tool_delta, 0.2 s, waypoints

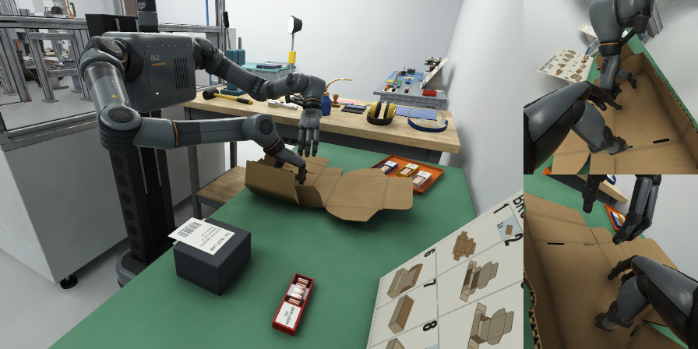R 103 432 816, 1 100 2, 99 -1 15, 47, tips 17 3 123, 27 89 124, 6 44 75, -13 40 67. L 156 353 917, 1 100 -9, 16 9 98, 69, tips 17 -4 123, 27 -89 125, 6 -90 125, -16 -90 121. Base. Camera 1275, 1 44 90, 100 -3 0

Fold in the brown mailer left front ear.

R500500511500500500501t500500500i500499499m500500500r500500500 L531525478516496479505t500503500i500498500m500498500r500497500 B500500500
